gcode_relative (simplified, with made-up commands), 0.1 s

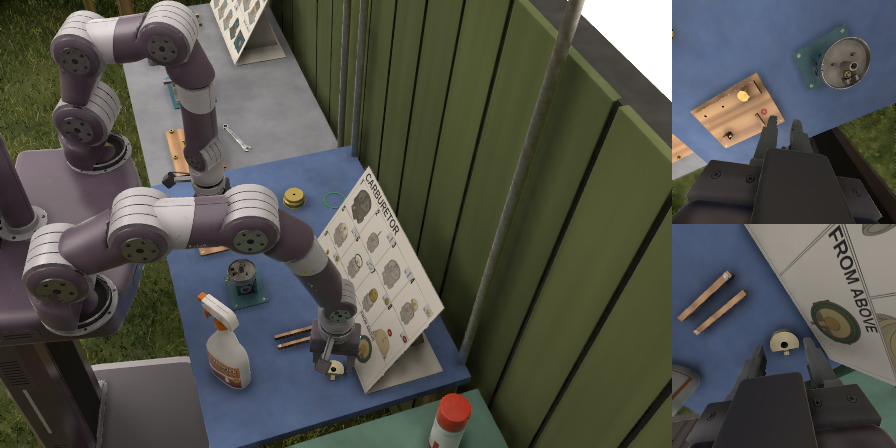R 507 -198 36, -1 1 -100, 97 -22 -1, 55. L 280 134 111, 1 -2 -100, -46 -89 1, 21. Base. Camera 376 -925 1292, 11 66 -75, 99 -13 3

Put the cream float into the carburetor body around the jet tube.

T2 G91 G1 X-6.2 Y21.9 Z-7.8 A0.2 B0.0 C-8.0 S20.7
